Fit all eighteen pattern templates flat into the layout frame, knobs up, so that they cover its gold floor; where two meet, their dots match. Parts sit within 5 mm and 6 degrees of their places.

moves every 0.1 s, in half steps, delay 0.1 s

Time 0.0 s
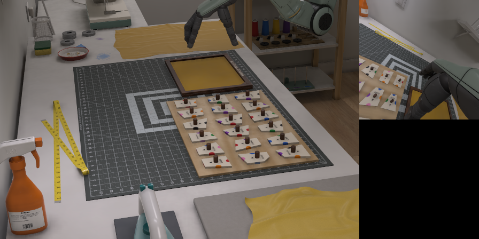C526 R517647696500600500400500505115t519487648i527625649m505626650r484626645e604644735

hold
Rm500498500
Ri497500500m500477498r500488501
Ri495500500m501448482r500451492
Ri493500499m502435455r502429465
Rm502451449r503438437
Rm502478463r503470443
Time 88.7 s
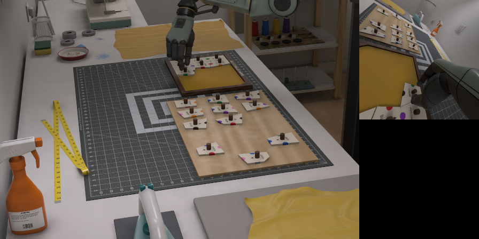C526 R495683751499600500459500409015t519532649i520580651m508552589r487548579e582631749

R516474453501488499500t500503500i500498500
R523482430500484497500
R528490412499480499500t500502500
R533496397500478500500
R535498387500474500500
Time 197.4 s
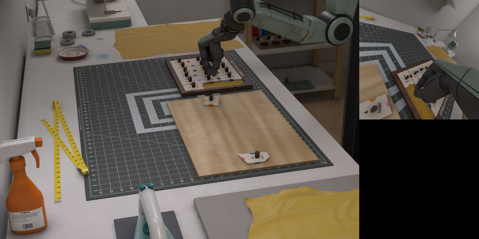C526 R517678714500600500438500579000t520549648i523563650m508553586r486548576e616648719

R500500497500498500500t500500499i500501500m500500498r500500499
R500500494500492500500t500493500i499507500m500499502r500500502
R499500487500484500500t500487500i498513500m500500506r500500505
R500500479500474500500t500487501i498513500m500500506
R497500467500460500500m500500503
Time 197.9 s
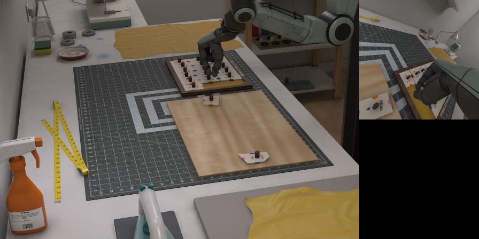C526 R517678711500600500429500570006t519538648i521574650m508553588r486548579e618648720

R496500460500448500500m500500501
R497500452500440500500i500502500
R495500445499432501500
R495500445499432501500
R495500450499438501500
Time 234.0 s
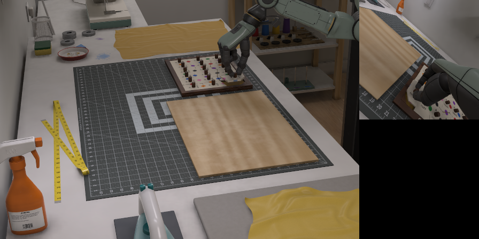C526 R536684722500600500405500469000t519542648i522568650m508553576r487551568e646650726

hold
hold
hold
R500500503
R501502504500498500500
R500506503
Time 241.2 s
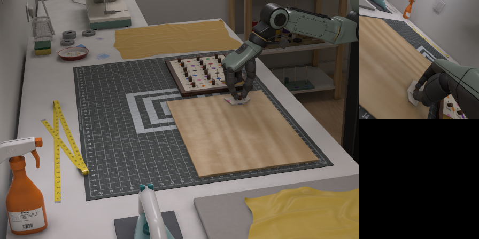C526 R537688685500600500405500470001t519542648i522569650m508554576r487551568e643651729

hold
Rt500499500i500501500
Ri500501500
Rt500495500i499506500m500500501r500500501
Rt501492500i499509500m500501504r500498505
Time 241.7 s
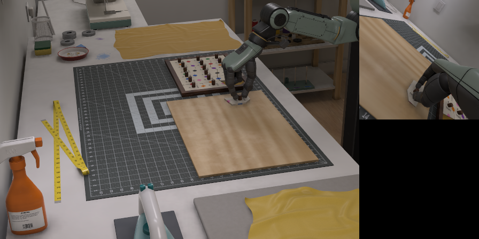C526 R537688685500600500405500470004t519539648i521571650m508554576r487551568e643651729

Rm500498508r500499506
Rt500496500i499505500m500498510r500499506
Rm500499505r500499506
Rm500501504r500499505
Rm500500503r500499504
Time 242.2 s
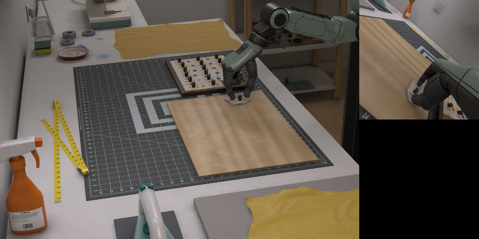C526 R537688685500600500405500470015t519532648i520580650m508553585r487549577e643651729

Rm500500503
Rm500500502
Rm500500502r500500501
hold
Rt500503500i500497500
R501502501t500504500i500496500
Ri500495500
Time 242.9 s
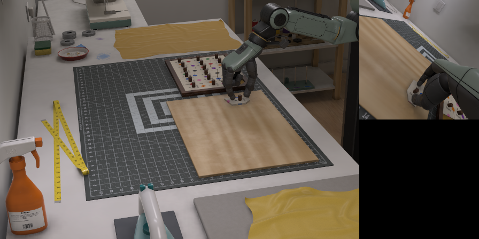C526 R537688686500600500405500470012t519534648i520578650m508553589r487549580e643651729

Rt500503500i501495500
Rt500503500i501495500
Rt500503500i501495500
Rt500503500i500495500
Rt500503500i500495500
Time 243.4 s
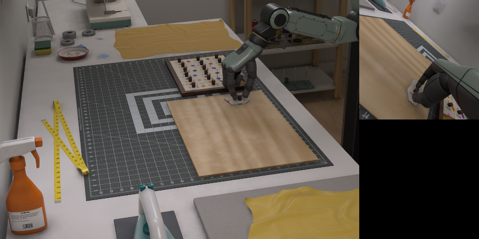C526 R537688686500600500405500470003t520539648i521570650m508553590r487549580e643651729

Rt500503500i500495500
Rt500504500
Rt500502500i501497499
Rt500506498i501494497m500500497r500500498
Rt501509497i502490496m500499496r500500496
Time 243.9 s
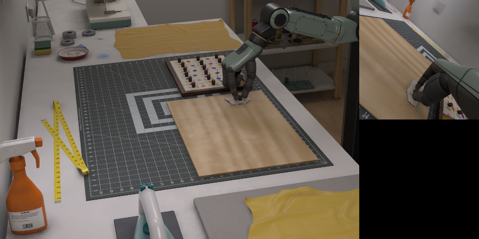C526 R537688686500600500405500470000t520541649i522568650m508553588r487549579e643651729

hold
Rt501509497m500500496r500500496
Ri501490497m500500496r500500497
Rm500500496r500500497
Rm500500496r500501497
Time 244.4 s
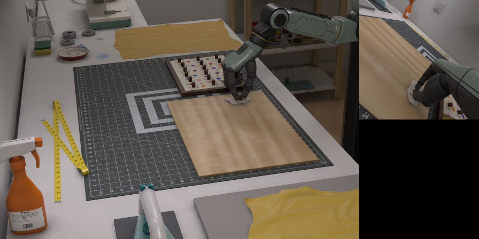C526 R537688686500600500405500470000t519541648i522567650m508552582r487549573e643651729

hold
R500496500m500500496r500501497
R500490500
R500480503m500501497r500501497
R500472508
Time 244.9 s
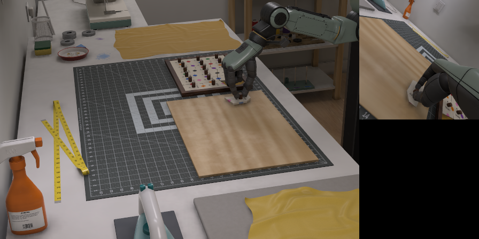C526 R537686686500600500405500470000t519541648i522567650m508552578r487550570e643651729

R500468521
R500472538501502499500m500501499r500501499
R500478557
R499486576500504500500
R499492588500504500500
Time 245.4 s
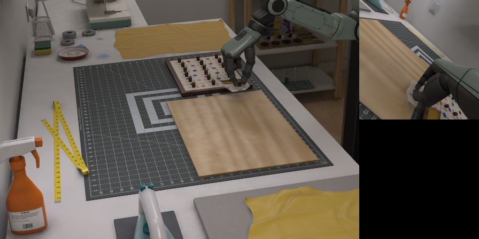C526 R537679701500600500404500472001t519541648i522567650m508554576r487552568e644651728

R500496589500504500500
R501504581501504499500
R498510566501504499500
R498516551
R500524535503502500500
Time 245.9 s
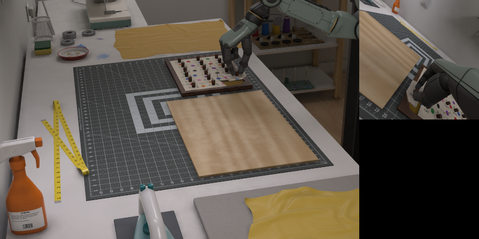C526 R537680719500600499403500475001t519541648i522567650m508554576r487552568e646650727

R500526524
R499522514
R500514506
hold
hold
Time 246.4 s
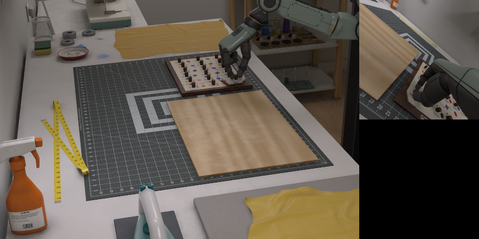C526 R537685722500600500403500475001t519541648i522567650m508554576r487552568e647650726

hold
R499502501t502509498i501491497
R496502504
R497502503
R500504500
R500508500
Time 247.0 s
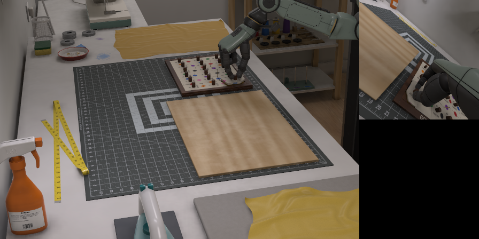C526 R536686723500600500403500475001t520541648i522567650m508554576r487552568e647650726

R500508500
R500508500
R499508499
hold
R500502500
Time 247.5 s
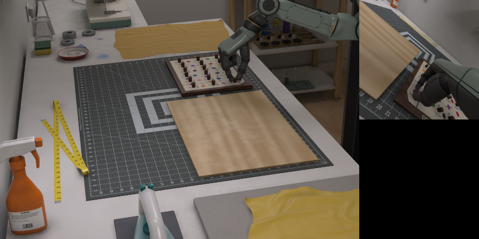C526 R536688723500600500403500475001t520541648i522567650m508554576r487552568e647650726

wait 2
Rt501507498i501493498
Rt500502499i500498499
Rt500499500i500501500
hold
Rt500499500i500501500
Rt500499500i500501500
Rt500497500i499503500
Rt500494500i498509500m500499503r500499503
Rt500492500i498510500m500499504r500499506
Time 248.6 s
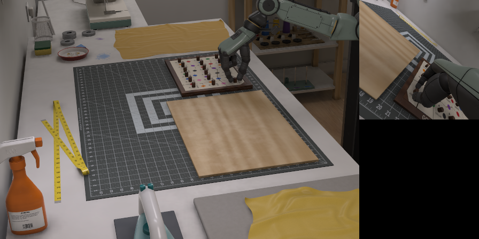C526 R536688723500600500403500475005t519538648i521570650m508554576r487552568e648650726

Rt500495500i499508500m500499509r500499506
Rt500498500m499500506r500499507
Rr500499506
Rm500500503r500498505
hold
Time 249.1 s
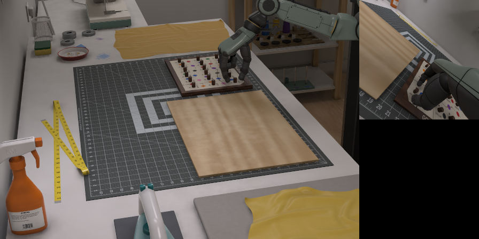C526 R536688723500600500403500475016t519532648i520580650m508553584r487550578e648650726

Rm500500503
Rm500500503
hold
Rm500500502
R500492500
R501482499500502500500
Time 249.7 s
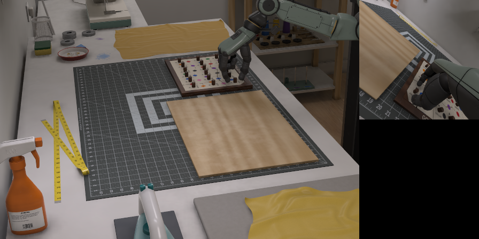C526 R536687723500600500403500476015t519532648i520580650m508553589r487548579e647650726

R500470494
R499460487500502500500t500498500i500502500
R497448473500506500500t500495500i499505500
R495442456500512500500t500492500i499509500
R493442439500516500500t500490500i499511500
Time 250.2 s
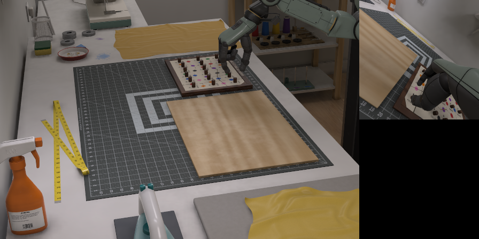C526 R536674715500600501401500483024t519526648i520587650m508553589r487548579e644651727

R494446425499518499500t500489500i500511500
R492450420499518499500t500489500i500510500
R492458423500518500500
R492468429500516500500
R493478436499514499500
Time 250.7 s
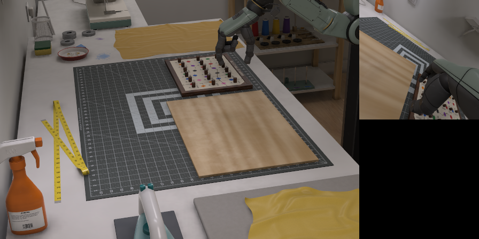C526 R534663696500600501400500499042t519514648i519598650m508553589r487548579e633651725

R495486450499510499500
R497492464500508500500
R498496483
R499498496
hold
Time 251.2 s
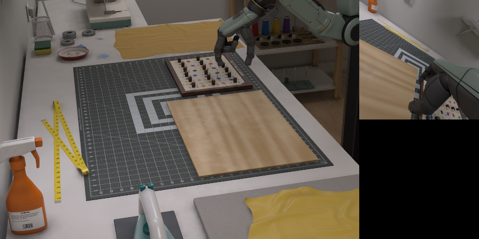C526 R533661688500600501400500505043t519514648i519598650m508553589r487548579e628650722

hold
hold
hold
hold
hold
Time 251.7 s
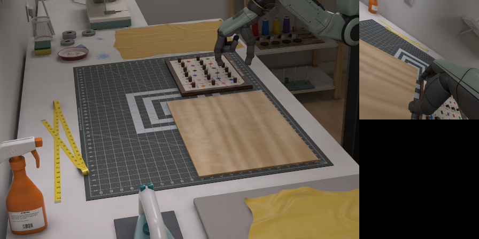C526 R533661688500600501400500505043t519514648i519598650m508553589r487548579e628650722

hold
hold
hold
hold
hold
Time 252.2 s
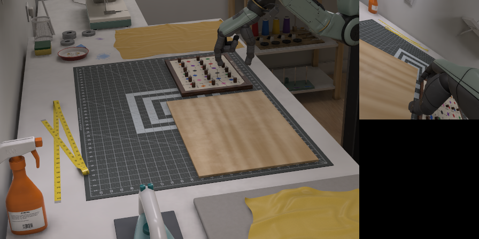C526 R533661688500600501400500505043t519514648i519598650m508553589r487548579e628650722

done
